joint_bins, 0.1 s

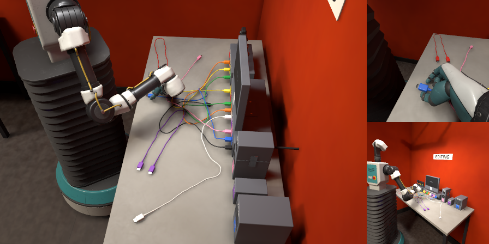R joints -4 34 110 82 -91 -27, 295 -210 16, -46 32 -83, 57 82 0, 15, tips 15 26 124, 15 68 125, 6 44 74, -10 40 66, -21 39 60. Torso joints 366. Base. Camera -106 -1321 1089, 31 61 -73, 89 -45 0

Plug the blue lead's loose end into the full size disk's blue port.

128 128 128 128 128 128 24 128 130 128 128 126 128 128 128 128 128 128 128 128 128 128 128 128 128 128
